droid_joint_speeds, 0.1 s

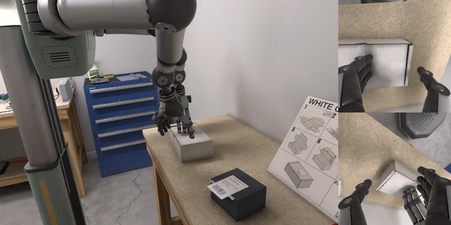R joints 89 42 -117 127 -54 -27 34, 409 -130 1006, 19 18 -96, -68 74 0, 104, tips 0 -62 145, 23 59 147, 0 59 147, -23 60 146. L joints 87 10 -117 95 -69 -10 83, 467 55 962, 6 11 -99, 4 99 11, 105, tips 0 62 145, 23 -56 147, 0 -61 146, -23 -60 147. Torso joints 921. Base. Camera 252 -929 1367, 15 93 -33, 98 -19 -7

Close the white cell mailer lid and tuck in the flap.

[0.08, 0.38, -0.15, 0.22, 0.01, -0.26, -0.70, 0.24, 0.000, 0.030, 0.000, 0.000, -0.030, 0.000, 0.000, -0.040, 0.000, 0.000, -0.030, 0.000, 0.21, 0.08, 0.18, 0.29, -0.23, 0.11, 0.18, 0.24, 0.000, -0.030, 0.010, 0.000, 0.027, 0.000, 0.000, 0.040, 0.000, 0.000, 0.030, 0.000, 0.001, 0.000, 0.000, 0.00]
